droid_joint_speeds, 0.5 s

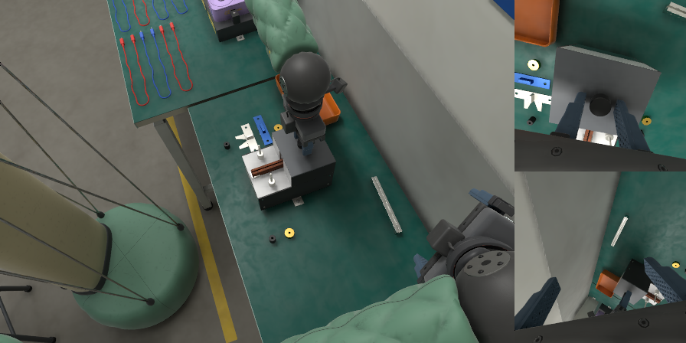R joints 38 29 -18 88 66 -91 66, 898 -269 329, 22 56 -80, -61 -56 -56, 110. L joints 72 28 -100 96 -109 74 -91, 728 15 145, 0 0 -100, 28 -96 0, 38. Torso joints 917. Base. Camera 666 -416 836, -6 47 -88, 99 -6 -10

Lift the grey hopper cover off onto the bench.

[0.00, 0.00, 0.00, 0.00, 0.00, 0.00, 0.00, 0.00, 0.00, 0.00, 0.00, 0.00, 0.00, 0.00, 0.00, 1.00, 0.000, 0.000, 0.000, 0.000]
